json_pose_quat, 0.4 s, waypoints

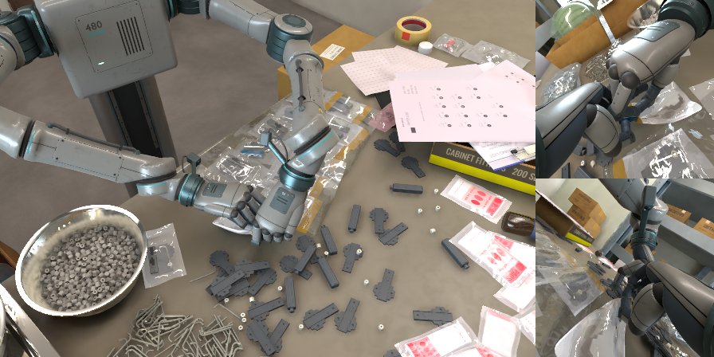R 620 96 822, 44 42 -79, 57 55 61, 0, tips 16 40 104, 21 50 102, 7 32 70, -8 29 64, -17 31 56. L 639 100 804, -19 0 -98, -51 86 10, 0, tips 17 -35 104, 18 -61 105, 7 -33 70, -8 -29 64, -17 -31 57. Camera 1129 -127 1562, -60 29 -74, 48 88 -5
{"right": {"position": [0.620, 0.096, 0.822], "rotation": [0.126, 0.373, 0.870, 0.296], "gripper": 0.000, "thumb": [0.016, 0.040, 0.104], "index": [0.021, 0.050, 0.102], "middle": [0.007, 0.032, 0.070], "ring": [-0.008, 0.029, 0.064], "little": [-0.017, 0.031, 0.056]}, "left": {"position": [0.639, 0.100, 0.804], "rotation": [0.094, 0.266, -0.959, -0.026], "gripper": 0.000, "thumb": [0.017, -0.035, 0.104], "index": [0.018, -0.061, 0.105], "middle": [0.007, -0.033, 0.070], "ring": [-0.008, -0.029, 0.064], "little": [-0.017, -0.031, 0.057]}}

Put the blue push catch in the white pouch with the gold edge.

{"right": {"rotation": [0.126, 0.373, 0.870, 0.295], "thumb": [0.018, 0.047, 0.100], "index": [0.021, 0.045, 0.098], "ring": [-0.009, 0.029, 0.062], "little": [-0.017, 0.031, 0.057]}, "left": {"position": [0.639, 0.100, 0.803], "rotation": [0.093, 0.266, -0.959, -0.026], "gripper": 0.004, "thumb": [0.017, -0.030, 0.104], "index": [0.018, -0.066, 0.105], "little": [-0.017, -0.031, 0.058]}}
